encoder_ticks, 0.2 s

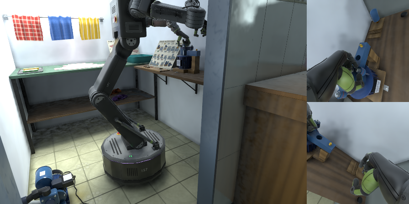R joints 64 51 -54 123 53 -89 52, 473 -184 1036, 0 0 -100, 99 13 0, 23, tips 17 21 106, 17 73 107, 6 44 74, -10 40 66, -21 39 60. L joints 86 40 -94 109 61 -54 40, 495 71 964, 1 1 -100, -79 61 0, 9, tips 18 -29 107, 18 -64 107, 6 -43 74, -10 -40 66, -21 -39 59. Torso joints 453. Base. Camera -329 -1296 1027, 35 88 -32, 93 -38 -3
2776,2623,1431,3443,2649,1030,2641,23,17,21,106,17,73,107,6,44,74,-10,40,66,-21,39,60,3023,2509,975,3286,2746,1435,2499,9,18,-29,107,18,-64,107,6,-43,74,-10,-40,66,-21,-39,59,453,0,0,2048

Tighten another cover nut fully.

2776,2624,1432,3444,2649,1030,2642,24,17,20,106,17,74,108,6,44,74,-10,40,66,-21,39,60,3021,2506,976,3294,2725,1420,2536,10,18,-29,106,18,-65,108,6,-43,74,-10,-40,66,-21,-39,59,453,0,0,2048
